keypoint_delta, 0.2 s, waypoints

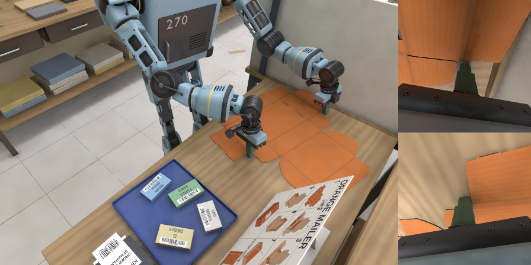R 197 789 634, 9 99 -14, -55 17 82, 0. L 565 788 877, 22 98 -2, 81 -17 55, 0. Base. Camera 1582, 0 73 69, 100 0 0

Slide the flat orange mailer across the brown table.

R490501500499500501499500501 L485502497502499503495501498 B500500500
